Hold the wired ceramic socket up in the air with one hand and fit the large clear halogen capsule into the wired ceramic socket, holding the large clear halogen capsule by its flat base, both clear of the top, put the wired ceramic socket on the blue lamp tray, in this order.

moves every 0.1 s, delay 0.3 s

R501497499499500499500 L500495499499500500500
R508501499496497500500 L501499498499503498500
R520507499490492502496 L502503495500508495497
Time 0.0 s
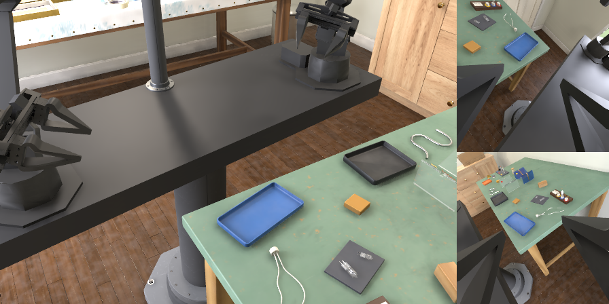C537 R446596378590544505505502400066 L548601481458553426410486541066

R531513499486488504500 L503507493500513492500
R538515500482485505500 L504509492500515491500
R540516500481484506500 L504508492500516490500
R540516500481483505496 L504507492500516490496
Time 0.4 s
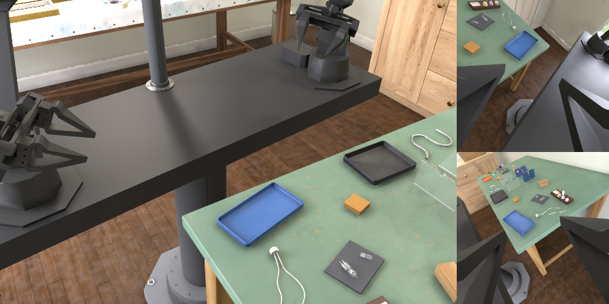C537 R451598378588547507511495401062 L549603481456556429412491548063

R540515500481483505500 L504507492500516490500
R540515500481483505500 L504508493500517489500
R541515500480484505500 L505508493499517489500
R541515500480484505497 L505508493499517489497
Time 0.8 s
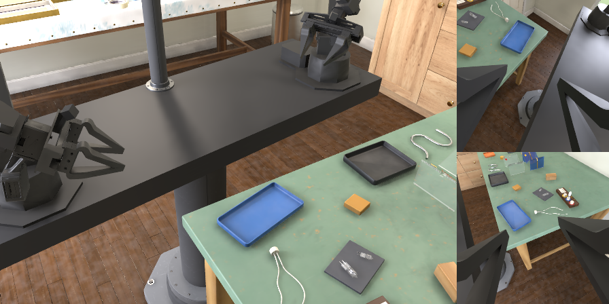C537 R462605379583554513529478407058 L550607479451562438422501563059

R541515500480484505500 L505508493499517489500
R541514500480484505500 L504508492500517489500
R541514500481484505500 L504508492499517489500
R541513500481484505496 L504508492499517489497
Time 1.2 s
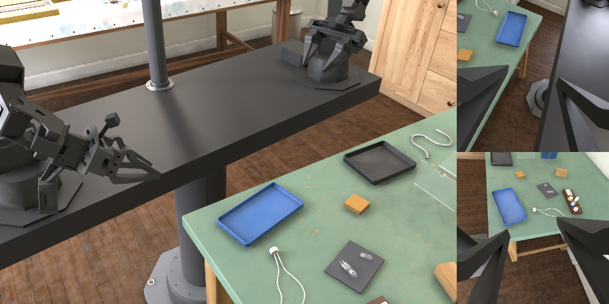C537 R474611379577563515546463420055 L551611478448568448436510576056

R541513500480483505500 L504508492499518489500
R542513500480483505500 L503508493499518488500
R542514500480483504500 L503508493499518488500
R543514500480484504496 L503508493499518488496
